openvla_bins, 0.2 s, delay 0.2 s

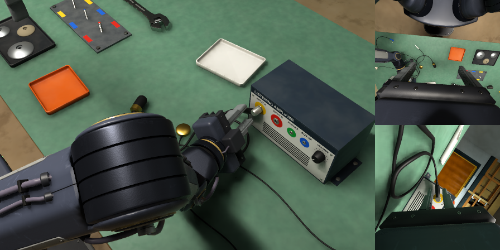R 113 -17 809, 56 -52 64, -43 -85 -31, 24. L -267 -190 572, 5 62 78, -63 -59 50, 110. Camera 690, -5 -62 -78

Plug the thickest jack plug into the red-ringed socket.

130 127 129 128 128 127 56 128 128 128 128 128 128 255
